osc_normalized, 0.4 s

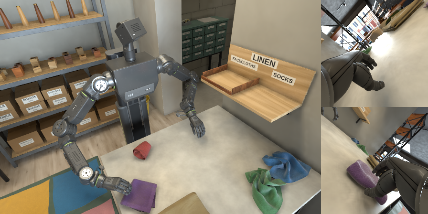R 503 -289 39, 36 43 -83, 54 63 56, 44, tips 13 11 105, 17 68 105, 3 68 105, -10 69 102, -23 71 92. L 406 222 57, 34 -4 -94, -93 11 -34, 44, tips 13 -11 104, 18 -67 105, 3 -67 105, -11 -68 102, -23 -70 91. Base. Camera 1081 -342 907, -73 36 -58, 49 87 -8

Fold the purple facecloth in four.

[-0.040, -0.045, 0.212, -0.212, 0.192, -0.039, -0.23, 0.000, -0.015, 0.000, 0.000, 0.010, 0.000, 0.000, 0.009, 0.000, 0.000, 0.009, 0.000, 0.000, 0.008, 0.000, 0.000, 0.000, 0.000, 0.000, 0.000, 0.000, -0.09, 0.000, 0.000, 0.000, 0.000, 0.000, 0.000, 0.000, 0.000, 0.000, 0.000, 0.000, 0.000, 0.000, 0.000, 0.000, 0.000, 0.000, 0.000]
